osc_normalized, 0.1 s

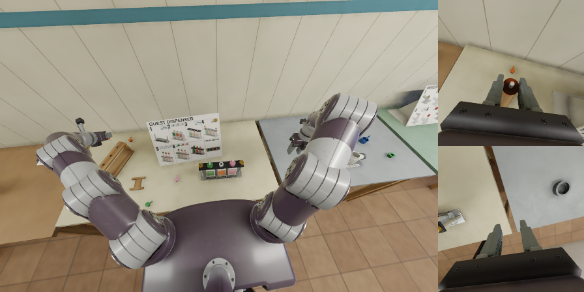R 368 -454 1069, 0 0 -100, -10 -99 0, 38. L 619 561 1058, 70 5 -71, 7 -100 1, 32. Base. Camera 14 -9 1714, 56 -8 -82, -14 -99 0

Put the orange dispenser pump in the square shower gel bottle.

[0.000, 0.000, 0.000, 0.000, 0.000, 0.000, 0.19, -0.006, -0.001, 0.004, 0.000, 0.000, 0.000, 1.00, 0.000, 0.000, 0.000]
